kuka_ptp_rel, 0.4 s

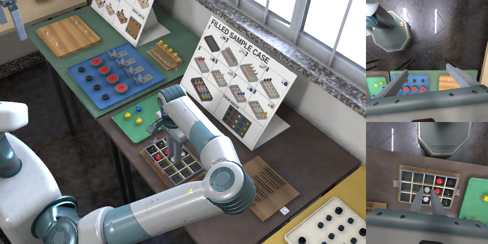R joints 123 39 -105 118 -65 84 -98, 491 -170 40, 0 0 -100, 14 99 0, 24. L joints 14 135 6 98 138 -102 10, 352 504 276, 0 0 -100, 0 100 0, 128. Torso joints 379. Base. Camera -54 -776 1093, 47 49 -74, 71 -70 -1

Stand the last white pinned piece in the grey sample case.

R: PTP_REL {A1 0.38, A2 -5.13, A3 0.85, A4 -6.97, A5 2.07, A6 1.24, A7 -1.73}
L: PTP_REL {A1 -0.10, A2 0.04, A3 0.05, A4 -0.22, A5 0.03, A6 -0.10, A7 -0.11}
SET_torso({t1 -1.1})
